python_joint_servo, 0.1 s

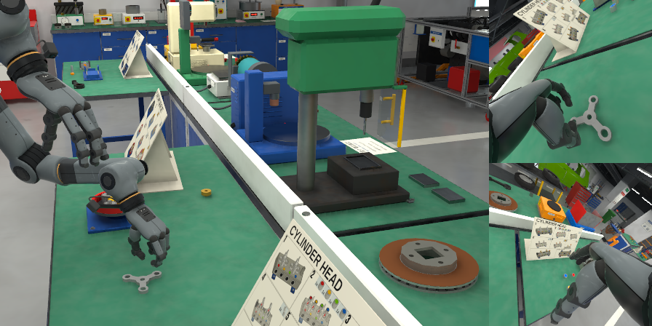R joints 83 104 -58 119 -97 87 -114, 480 -295 1256, 0 0 -100, 87 -50 0, 96, tips 17 -13 122, 29 106 123, 6 107 125, -18 107 121. L joints 18 14 -23 89 -155 63 173, 546 2 866, 0 1 -100, -83 56 1, 17, tips 17 -23 108, 26 -69 109, 6 -44 75, -13 -40 67. Torso joints 745. Base. Camera 756 -1211 1559, 2 94 -34, 100 -2 -1
right.servo_j([1.457, 1.815, -1.015, 2.081, -1.700, 1.523, -1.989])
right.gripper.move(0.096)
right.move_thumb(0.017, -0.013, 0.122)
right.move_index(0.029, 0.106, 0.123)
right.move_middle(0.006, 0.107, 0.125)
right.move_ring(-0.018, 0.107, 0.121)
left.servo_j([0.316, 0.248, -0.397, 1.556, -2.712, 1.102, 3.014])
left.gripper.move(0.017)
left.move_thumb(0.017, -0.023, 0.108)
left.move_index(0.026, -0.069, 0.109)
left.move_middle(0.006, -0.044, 0.075)
left.move_ring(-0.013, -0.040, 0.067)
torso.move(0.745)
base.move(0.000, 0.000, 0.000)

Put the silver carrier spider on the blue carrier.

right.servo_j([1.458, 1.815, -1.015, 2.082, -1.699, 1.523, -1.988])
left.servo_j([0.311, 0.241, -0.402, 1.524, -2.715, 1.069, 3.004])
left.move_index(0.026, -0.070, 0.109)
